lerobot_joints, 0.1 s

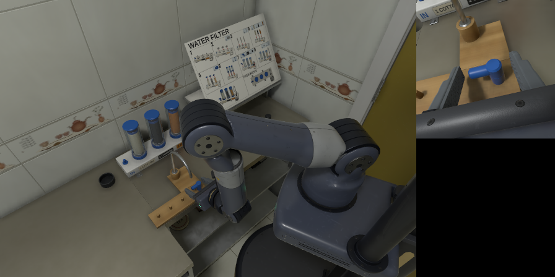R joints -36 75 113 -125 67 7, 459 84 818, 82 -34 -46, -38 -93 1, 64. Torso joints 571. Base. Camera 141 544 1614, 35 -62 -71, -89 -46 -3
{"j1.pos": -36.4, "j2.pos": 74.9, "j3.pos": 113.2, "j4.pos": -124.6, "j5.pos": 67.0, "j6.pos": 7.2, "grip.pos": 58, "t1.pos": 570.8, "forward.pos": 0.0, "left.pos": 0.0, "turn_left.pos": 0.0}

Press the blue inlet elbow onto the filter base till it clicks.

{"j1.pos": -36.0, "j2.pos": 74.9, "j3.pos": 113.0, "j4.pos": -124.9, "j5.pos": 67.0, "j6.pos": 7.1, "grip.pos": 58, "t1.pos": 570.8, "forward.pos": 0.0, "left.pos": 0.0, "turn_left.pos": 0.0}
